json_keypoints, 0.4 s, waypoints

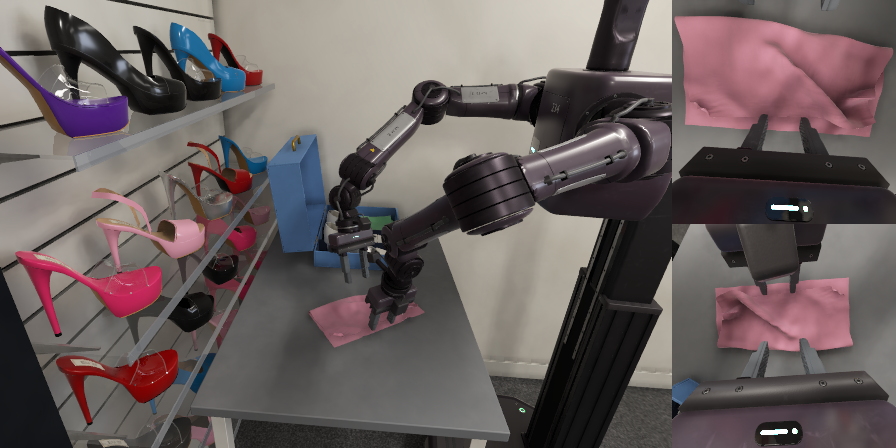R 521 34 87, -22 26 -94, 76 65 0, 44. L 444 116 16, 17 -20 -96, -78 -63 0, 45. Base. Camera 436 890 629, 15 -90 -42, -98 -17 2
{"right": {"points": [547.2, 2.6, 199.3, 496.3, 13.1, 86.5, 544.9, 54.8, 86.6]}, "left": {"points": [423.9, 140.5, 131.4, 418.8, 95.6, 15.6, 469.5, 136.8, 15.8]}, "base": [0.0, 0.0, 0.000]}

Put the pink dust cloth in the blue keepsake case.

{"right": {"points": [547.8, 3.3, 199.0, 497.0, 13.2, 86.1, 545.7, 54.7, 85.9]}, "left": {"points": [423.2, 141.1, 128.9, 421.8, 99.6, 13.0, 464.7, 134.5, 13.1]}, "base": [0.0, 0.4, 0.000]}
